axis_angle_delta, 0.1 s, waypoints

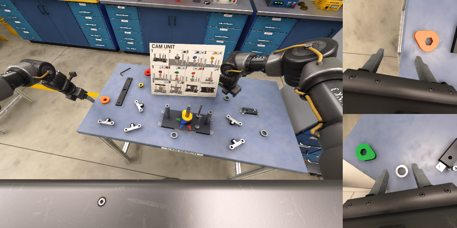R 669 -357 915, 33 -40 -86, -77 -64 0, 55. L 625 509 902, 26 -8 -96, -29 -96 0, 74. Base. Head 0 57. Camera 120 -1 1523, 54 0 -84, 0 -100 0

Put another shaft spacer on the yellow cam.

right position: 0.2 -0.1 -0.6; rotation: 0.40 -0.68 0.61 0.4
left position: 0.0 0.1 -0.1; rotation: -0.99 0.11 0.02 0.1
base: 0.0 0.0 0.0
head: 0.1 0.0
